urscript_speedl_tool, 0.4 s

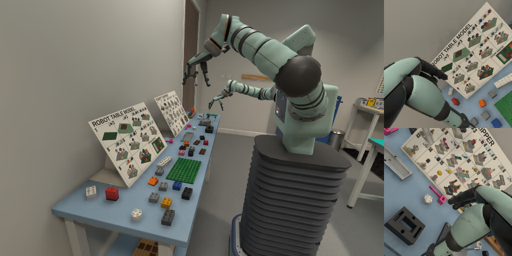R 197 300 1308, 0 100 0, -98 0 21, 81, tips 13 -10 103, 18 89 104, 3 90 105. L 16 61 675, 0 100 0, 98 0 -21, 57, tips 13 9 104, 13 -84 105, 5 -37 63. Base. Camera 483, 2 33 94, 100 -5 0

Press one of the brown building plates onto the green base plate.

speedl(in_tool([0.000, 0.000, 0.000, 0.00, 0.00, 0.00]), a=5) # right
rq_move(0) # right
set_thumb([0.000, 0.000, 0.000]) # right
set_index([0.000, 0.000, 0.000]) # right
set_middle([0.000, 0.000, 0.000]) # right
speedl(in_tool([0.091, 0.006, 0.116, 0.00, 0.00, 0.02]), a=5) # left
rq_move(139) # left
set_thumb([0.000, -0.017, -0.016]) # left
set_index([0.000, 0.024, -0.025]) # left
set_middle([0.000, 0.000, 0.000]) # left
set_base([0.000, 0.000, 0.000])
